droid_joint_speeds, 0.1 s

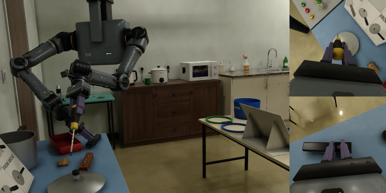R joints 66 29 -125 95 -12 8 -136, 320 4 52, -17 69 -71, 97 23 0, 20. L joints 37 -11 -21 74 60 -71 117, 697 124 288, 61 11 -79, -29 -89 -35, 29. Torso joints 554. Base. Camera 1608 592 513, -96 -20 -17, -20 98 -4

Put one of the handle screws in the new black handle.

[0.18, 0.13, 0.04, 0.31, -0.12, -0.09, 0.10, 0.73, 0.00, -0.01, 0.00, -0.01, -0.01, 0.01, 0.01, 1.00, 0.001, 0.000, 0.000, 0.00]
